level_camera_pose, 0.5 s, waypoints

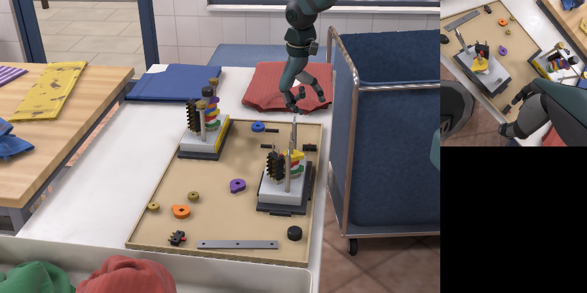R 195 635 1243, 58 81 -6, -81 58 12, 30, tips 15 16 125, 15 78 125, 6 43 74. Base. Camera 805, -3 52 86, 100 5 0
R549659561558581494419558512030t500500500i500500500m500500500 B500500500

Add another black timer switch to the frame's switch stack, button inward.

R553683566517597482439525575030t501500500
